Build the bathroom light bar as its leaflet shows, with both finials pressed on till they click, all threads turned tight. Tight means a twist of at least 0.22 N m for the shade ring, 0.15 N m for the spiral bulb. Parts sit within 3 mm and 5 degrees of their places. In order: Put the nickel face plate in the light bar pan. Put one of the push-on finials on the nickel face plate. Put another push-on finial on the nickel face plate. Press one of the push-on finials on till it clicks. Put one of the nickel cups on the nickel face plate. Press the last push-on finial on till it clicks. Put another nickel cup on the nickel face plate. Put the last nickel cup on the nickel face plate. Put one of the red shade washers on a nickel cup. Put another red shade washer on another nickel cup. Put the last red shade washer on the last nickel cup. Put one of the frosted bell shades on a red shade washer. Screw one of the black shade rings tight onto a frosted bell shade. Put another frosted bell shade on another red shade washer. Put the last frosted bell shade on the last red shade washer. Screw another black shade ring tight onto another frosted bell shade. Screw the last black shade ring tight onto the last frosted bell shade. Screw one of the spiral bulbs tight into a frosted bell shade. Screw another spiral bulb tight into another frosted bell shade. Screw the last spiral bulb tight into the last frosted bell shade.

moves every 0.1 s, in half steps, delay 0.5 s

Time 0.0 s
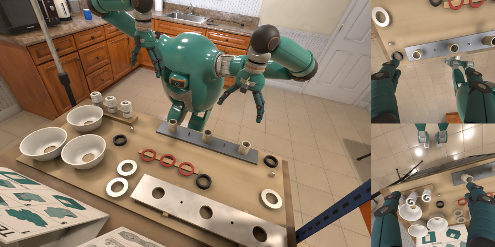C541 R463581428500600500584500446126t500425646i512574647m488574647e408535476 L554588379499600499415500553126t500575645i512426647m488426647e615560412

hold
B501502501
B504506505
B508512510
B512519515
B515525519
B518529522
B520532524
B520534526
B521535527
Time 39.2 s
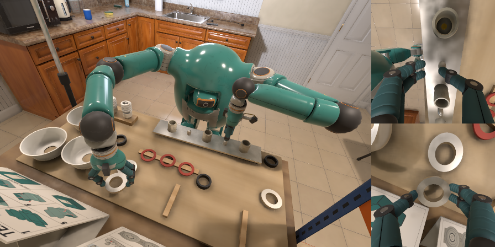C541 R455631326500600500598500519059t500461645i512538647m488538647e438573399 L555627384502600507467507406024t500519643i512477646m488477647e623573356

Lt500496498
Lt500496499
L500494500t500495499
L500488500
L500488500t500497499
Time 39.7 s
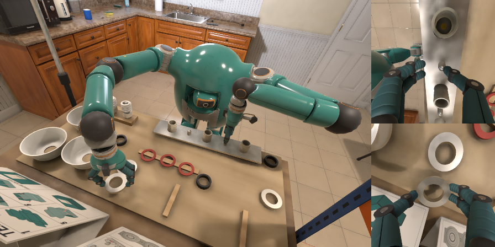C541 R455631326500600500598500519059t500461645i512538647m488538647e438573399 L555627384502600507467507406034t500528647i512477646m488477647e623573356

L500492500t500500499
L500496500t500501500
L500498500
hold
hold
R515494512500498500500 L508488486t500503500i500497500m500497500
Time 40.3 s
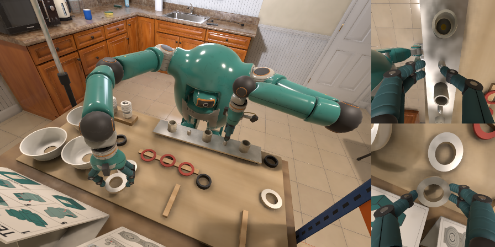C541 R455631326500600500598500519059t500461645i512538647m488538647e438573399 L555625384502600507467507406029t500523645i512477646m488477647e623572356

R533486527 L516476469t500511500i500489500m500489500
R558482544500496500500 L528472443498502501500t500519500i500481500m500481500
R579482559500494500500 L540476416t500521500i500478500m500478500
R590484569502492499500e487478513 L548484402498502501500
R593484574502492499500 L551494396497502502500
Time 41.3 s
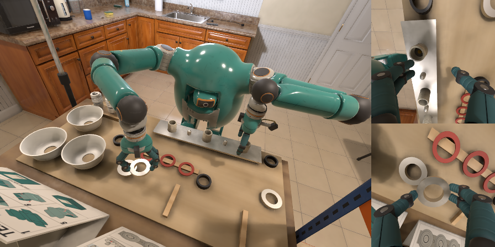C541 R477626343500600500597500526059t500462645i512538647m488538647e433568403 L566618360501600505465505406078t500548646i512453647m488453647e638569366

R595484573502490499500 L540534412496502500500
R595484573502490499500e553478479 L530526434e498506497
R595486573500492500500e562476478 L519518458
R590492569500494500500e563480480 L507508481
R582498564502494499500e559486482 L500504493
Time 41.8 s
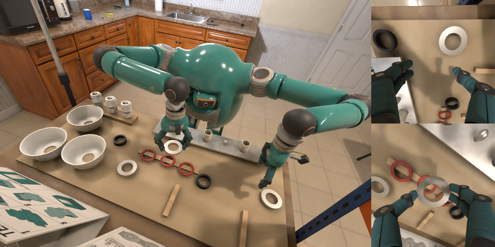C541 R501621361500600500595500532059t500462645i512538647m488538647e437564401 L579624334500600502464502407079t500549645i512452647m488452647e643572369

R561502545502494499500
R536508527 L498502501
R517504513
hold
hold
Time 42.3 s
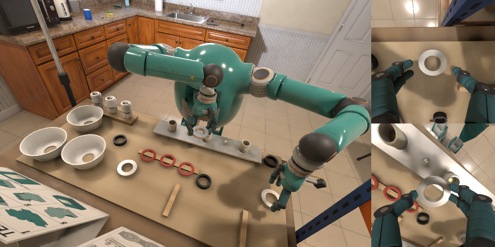C541 R526618380500600500592500539059t500462645i512538647m488538647e452559396 L585629322500600501463501407079t500549645i512452647m488452647e642574368

hold
hold
hold
hold
R501510497 L503514501498500501500
R502520496 L504530500t500495500i500504500m500504500
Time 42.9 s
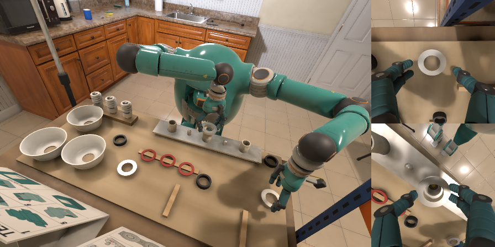C541 R533619385500600501591500541059t500462645i512538647m488538647e460558393 L585629322500600501463501407079t500549645i512452647m488452647e642574368

R502522499 L504534500t500489500i500511500m500511500
R500522500 L502528499t500494500i500503500m500504500
R500534500 L500518500t500499500i500502500m500502500
R500546500t500510499i500492499m500492499 Lt500499500i500501500m500501500
R500542500t500503500i500497500m500497500 Lt500490499i500508499m500508499
R500528500t500499500i500501500m500501500 Lt500497500i500503500m500503500
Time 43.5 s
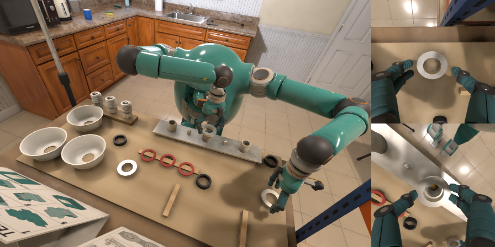C541 R534622385500600501591499541059t500462645i512538647m488538647e460559393 L586633321500600500463500407075t500546646i512454647m488454647e643575368

R500514500t500498500i500502500m500502500 Lt500497500i500502500m500503500
Rt500497500i500503500m500503500 L500498500t500489498i500508499m500509499
Rt500496500i500504500m500504500 L500486500t500481496i500515498m500515498
Rt500494500i500506500m500506500 L500472500t500479495i500516497m500516497
L500468500t500479495i500517497m500518497
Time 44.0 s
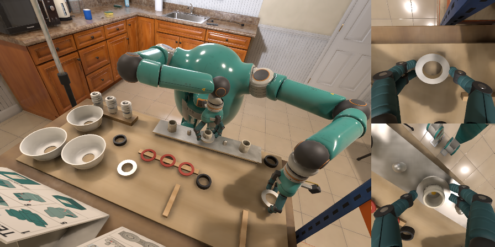C541 R534631385500600501591500541061t500460645i512539647m488538647e460564391 L586636321500600500463500407062t500539645i512460647m488460647e643576368

L500474500t500481496i500515498m500516498
Rt500499500 L500484500t500483497i500513498m500514498
Lt500485498i500512499m500513499
Lt500486498i500511499m500512499
Li500510499
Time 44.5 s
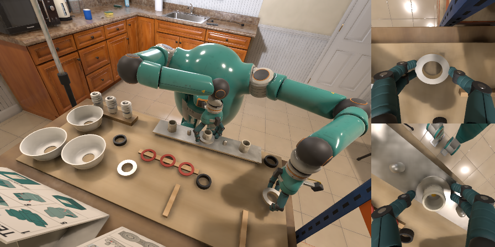C541 R534632385500600501591499541072t500455645i512544647m488544647e460566391 L586632321500600500463500407059t500538645i512462646m488461646e643576368

R500496500 L499498503t500486498m500511499
R500480500 L496494517
R496460498t500498500i500502500m500503500 L490486537
R477442489500504500500e479464515 L483476564
R452436476500508500500m500502500 L478468586
R426456461500514500500 L477464599502498499500
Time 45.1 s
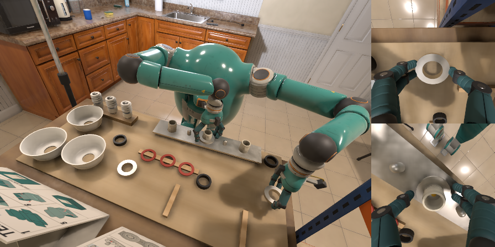C541 R534632385500600501591499541076t500453645i512546647m488545647e460565391 L586630322500600500463500407060t500538645i512462646m488461647e643574369

R406486450500518500500 L473462604502498499500
R397506444500518500500 L471464605
R397512444500518500500e429510534 L474470606
R400518445500518500500 L475480600
R398520446498520501500 L477492592502498499500e495484496
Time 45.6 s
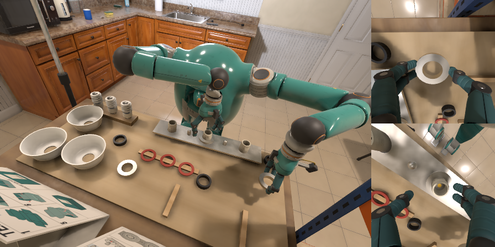C541 R526619381500600501593499537079t500451645i512548647m488548647e451559396 L582624337500600499464499407060t500538645i512462646m488461647e647570373

R397522444498520501500 L483504567e493492493
R397520444498518501500 L489510540
R400520445500518500500 L494508518
R401520443498518501500 L499502506501500502500
R407520449498518501500e482512513
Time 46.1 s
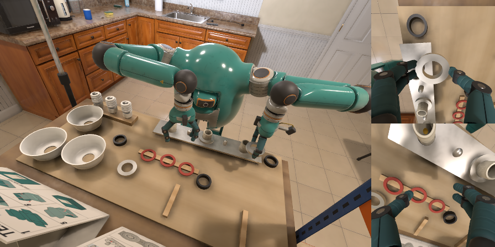C541 R499622366501600501598499520079t500451645i512548647m488548647e433563404 L574617365500600499464499407060t500538645i512462646m488461647e647565375

R415516454498516501500e487508510
R437512466498512501500e493508504 L499500498
R457510477501508502500e498506501
R481502488
R495502496
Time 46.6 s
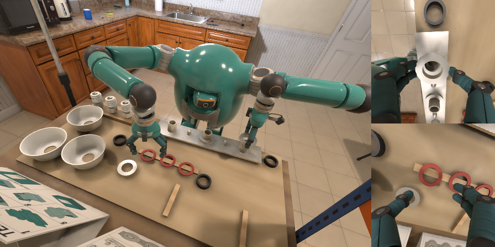C541 R473627353501600500600499504079t500451645i512548647m488548647e425568409 L572618373500600500465500406060t500538645i512462646m488461647e646565374

R500502500
hold
hold
hold
R500514500
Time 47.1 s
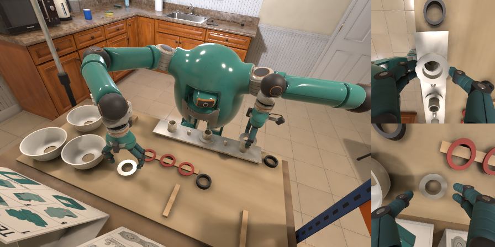C541 R458630345500600501600500494079t500451645i512548647m488548647e423570410 L572618373500600500465500406060t500538645i512462646m488461647e646565374

R499530503t500505500i500496500m500496500
R499536503t500511500i500489500m500489500
R499530498497502499500t500506500i500496500m500496500
R502518499t500499500i500498500m500498500
R500506500500500500500t500501500i500499500m500499500
Rt500509499i500493499m500493499
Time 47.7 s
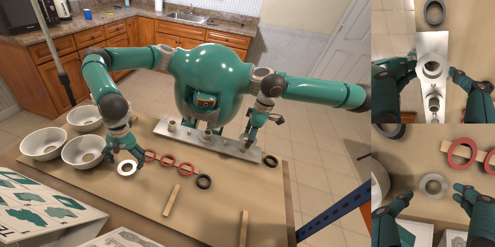C541 R458632345500600501600500495079t500451645i512548647m488548647e423571410 L572618373500600500465500406060t500538645i512462646m488461647e646565374

Rt500518497i500486498m500486498
Rt500501500i500499500m500499500
Rt500508499i500493499m500493499
Rt500517497i500487498m500487498
Rt500522496i500484498m500484498
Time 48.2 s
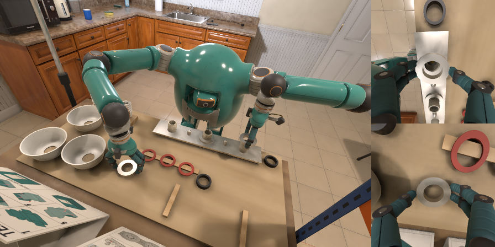C541 R458638345500600500600500494066t500458645i512541647m488541647e423573410 L572618373500600500465500406060t500538645i512462646m488461647e646565374

Rt500521496
Rt500520496m500484498
R501496502t500516497i500486498m500486498
R502480503t500515497i500487498m500487498
R507462512500498500500t500514498i500488499m500488499
R526456538500490500500i500489499
R547460568500484500500
R560462585500480500500t500514498e484468527
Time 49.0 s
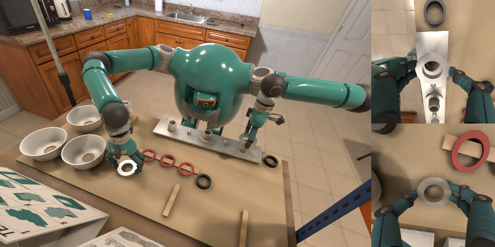C541 R458638345500600500600500494059t500462645i512538646m488538646e423573410 L572618373500600500465500406060t500538645i512462646m488461647e646565374

R564466592500478500500e489466523
R567466593503478501500
R567468593503478501500
R567470593502478499500
R565476594502476499500e510472501
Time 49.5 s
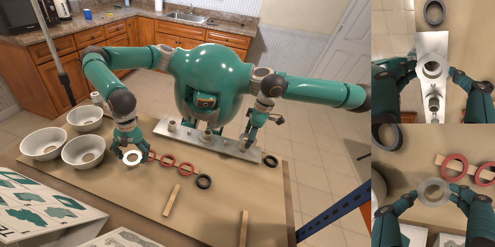C541 R463629353500600499600500501060t500462645i512538647m488538647e420569414 L572618373500600500465500406060t500538645i512462646m488461647e646565374

R562484589502478499500
R558492579502480499500
R544502560503486501500
R525506536502492499500 L500500500
R513506518502496499500
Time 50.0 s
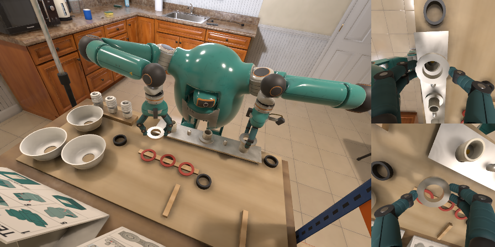C541 R482620378500600499598500521060t500461645i512538647m488538647e419562418 L572618373500600500465500406060t500538645i512462646m488461647e646565374

hold
hold
hold
hold
hold
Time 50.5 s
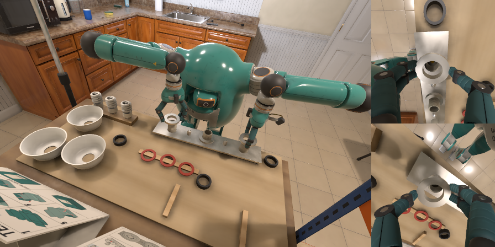C541 R495618396500600499593500536060t500461645i512538647m488538647e423557415 L572618373500600500465500406060t500538645i512462646m488461647e646565374

hold
R498510501
R497518502
R498522501
R500524500
R501536502
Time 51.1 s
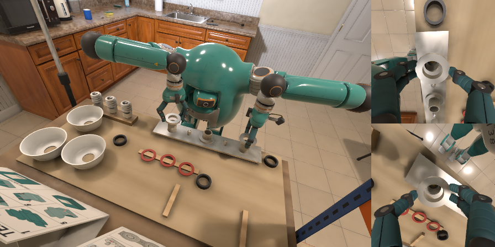C541 R495619397500600500593500537060t500461645i512538647m488538647e423558415 L572618373500600500465500406060t500538645i512462646m488461647e646565374

R500546500t500511498i500492499m500492499
R500540500t500504500i500497500m500497500
R500526500t500499500i500501500m500501500
R500514500t500498500i500502500m500502500
Rt500497500i500503500m500503500
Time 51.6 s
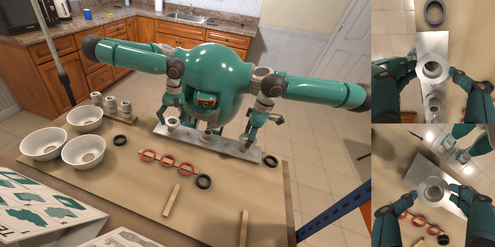C541 R495624397500600500593500537060t500461645i512538647m488538647e423560414 L572618373500600500465500406060t500538645i512462646m488461647e646565374

Rt500496500i500504500m500504500
Rt500494500i500506500m500505500
hold
hold
R498500501i500501500
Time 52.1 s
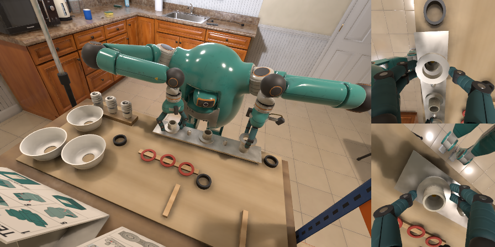C541 R495632397500600500593500537065t500459646i512540647m488541647e423566412 L572618373500600500465500406060t500538645i512462646m488461647e646565374

R496500500m500501500e494492506 L493500497500502500500 B500500503
R490500504500504500500 L487500494500504500500 B499500508
R485500507500506500500 L481498493500506500500 B499500513
R484500508500506500500 L478498490500506500500 B498500517
R482500509500506500500 L475500490500506500500 B498500518
R482500509500508500500 L477500489500508500500 B498500518
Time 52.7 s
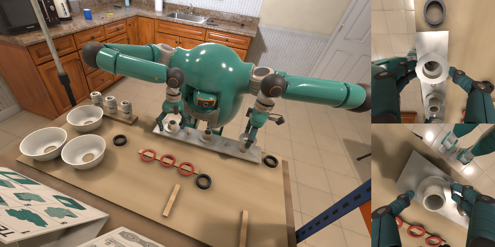C541 R495632397500600500593500537075t500453646i512546647m488545647e423566412 L572618373500600500465500406060t500538645i512462646m488461647e646565374

R485500507500506500500 L480500491 B499500515
R489500505500504500500 L484500493498504501500 B499500512
R492500503 L491500496 B499500507
L496500498500502500500
hold
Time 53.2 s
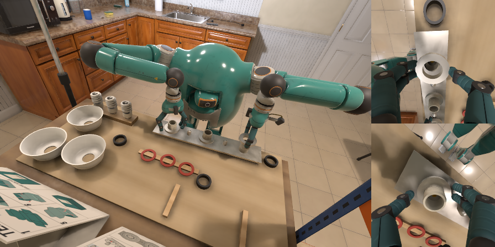C541 R495632397500600500593500537076t500453646i512546647m488546647e422565411 L572618373500600501465500406060t500538645i512462646m488461647e646567374

hold
hold
hold
L501510502
L501520502
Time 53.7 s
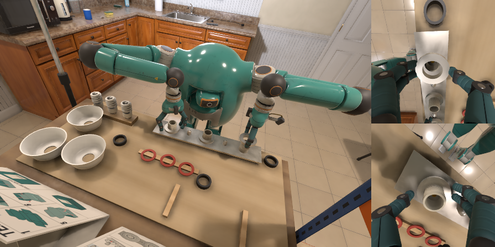C541 R495632397500600500593500537076t500453646i512546647m488546647e422565410 L572618373500600500465500406060t500538645i512462646m488461647e646568375

L501522502
L500524500
L500536500
L498546501t500490499i500507500m500509499
L498540501t500497500i500503500m500503500
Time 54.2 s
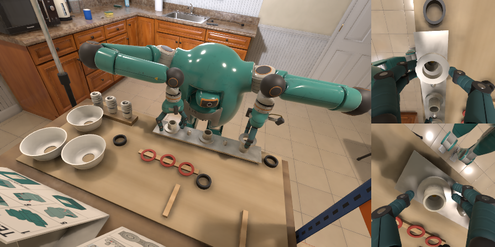C541 R495632397500600500593500537076t500453646i512546647m488546647e422565410 L572619373500600500465500406060t500538645i512462646m488461647e646569375

L500528500t500501500i500499500m500499500
L500514500t500502500i500498500m500498500
Lt500503500i500497500m500497500
Lt500504500i500496500m500496500
Lt500507500i500494500m500495500
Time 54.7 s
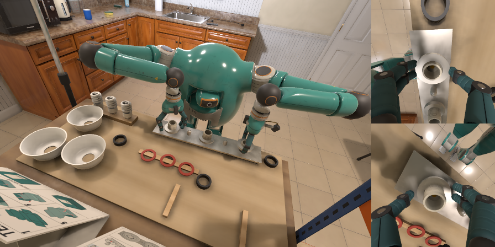C541 R495632397500600500593500537076t500453646i512546647m488546647e422565410 L572629373500600500465500406060t500538646i512461647m488461647e646574374

Lt500505500i500496500
hold
L500496500
L500476500
L496452498t500497500i500502500m500503500
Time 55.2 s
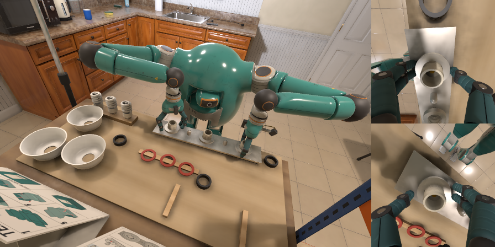C541 R495632397500600500593500537076t500453646i512546647m488546647e422565410 L572632373500600500465500406067t500542646i512458647m488458647e646575374

L477430489t500495500i500504500m500504500
L451426478t500498500i500502500m500502500
L419456463t500493500i500506500m500505500e411492440
L392494451t500501500i500500499m500500499
L384518450499500498500i500499500m500499500
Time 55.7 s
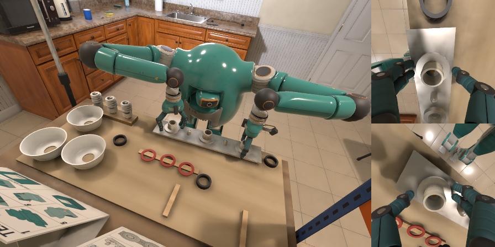C541 R495632397500600500593500537076t500453646i512546647m488546647e422565410 L572630373500600500465500406075t500547646i512455647m488454647e646574374

L384528450m500498500
L384534450
L387536450497500502500
L391534453
L399530454
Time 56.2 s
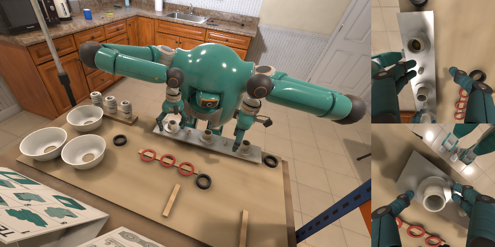C541 R495632397500600500593500537076t500453646i512546647m488546647e422565409 L556617366500600501465501406065t500541646i512459647m488459647e628571362

L424524465
L450518477
L477510489
L492502495
hold
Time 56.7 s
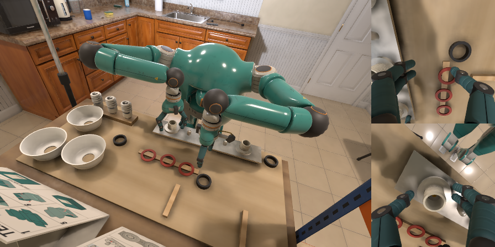C541 R495632397500600500593500537076t500453646i512546647m488546647e422565409 L522626351501600501465501406070t500544646i512457647m488457647e592579353

hold
hold
hold
hold
L502518499
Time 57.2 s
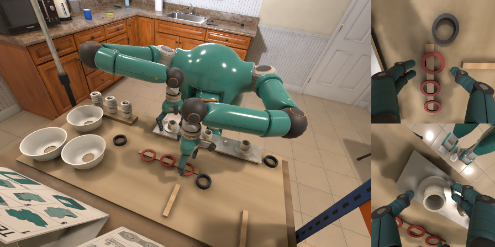C541 R495632397500600500593500537076t500453646i512546647m488546647e422565409 L513629347500600500465500406070t500544646i512457647m488457647e585580353

L501534497
L499538498
L499532498t500496500i500504500m500504500
L500520500t500488500i500512500m500511500
L501508502t500495500i500504500m500504500
L500504500t500487498i500510499m500511499
Lt500480495i500516497m500518497
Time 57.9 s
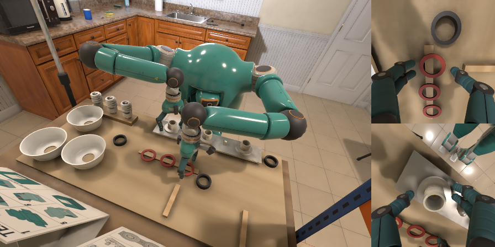C541 R495632397500600500593500537076t500453646i512546647m488546647e422565410 L513634346500600500465500406070t500544646i512457647m488457647e586582353

Lt500479495i500517497m500519497
Lt500480495i500518497m500520497
Li500518496
R500496500 L499500498
R500480500 L502482499
